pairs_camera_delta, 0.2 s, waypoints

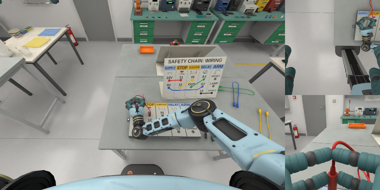R -50 20 669, -18 -78 60, 98 -14 12, 0, tips 19 -6 109, 19 6 108, -19 12 109, -19 -11 108. L -271 -238 250, 0 61 80, 100 0 0, 112, tips 19 66 131, 19 -66 131, -19 -66 131, -19 66 131. Base. Head 0 53. Camera 1523, 0 -60 -80

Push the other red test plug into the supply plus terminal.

R: position x=+8 y=+42 z=-21 rotation rx=+0.4 ry=+2.2 rz=+2.8 thumb thumb_x=+0 thumb_y=+7 thumb_z=-5 index index_x=+0 index_y=-9 index_z=-6 middle middle_x=+0 middle_y=-10 middle_z=-7 ring ring_x=+0 ring_y=+10 ring_z=-7 | L: position x=+0 y=+0 z=+0 | base forward=+0 left=+0 turn_left=+0.0
